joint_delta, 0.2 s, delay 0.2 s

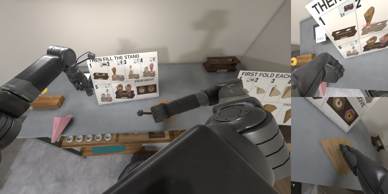R joints 35 61 -79 132 25 -104 111, 246 -296 5, -28 -6 -96, 70 -69 -16, 30, tips 55 104 74, 27 144 97, 4 153 102, -18 145 97, -40 123 85. L joints 82 4 -80 51 75 -89 44, 541 5 164, -54 3 -84, -84 4 54, 0, tips 15 -42 124, 24 -50 125, 6 -50 125, -10 -41 60, -22 -40 54. Torso joints 388. Base. Head -33 52. Camera 55 -43 623, 52 -33 -79, -54 -84 0

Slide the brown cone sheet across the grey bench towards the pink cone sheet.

R574323417468552382621499t501500500i500499500m501498503r500500500l500500500 L501499500498500500499500t501498499i499502499m500502499r500500500l500500500 B500500500 E499500
